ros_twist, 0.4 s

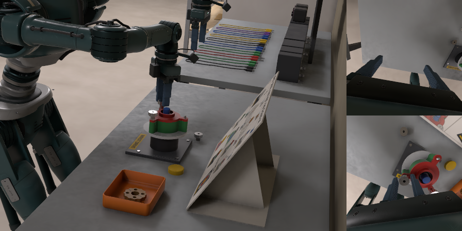R 421 14 957, -1 0 -100, 68 -74 -1, 33. L 440 352 1062, 0 0 -100, 0 -100 0, 110. Base. Camera 841 -1533 1540, -22 90 -37, 96 27 8

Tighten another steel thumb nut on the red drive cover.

right_twist: {linear: {x: 0.000, y: -0.001, z: 0.000}, angular: {x: 0.00, y: 0.00, z: 0.86}}
right_gripper: {position: 0.014}
left_twist: {linear: {x: 0.000, y: 0.000, z: 0.000}, angular: {x: 0.00, y: 0.00, z: 0.00}}
left_gripper: {position: 0.110}
cmd_vel: {linear: {x: 0.000, y: 0.000}, angular: {z: 0.000}}
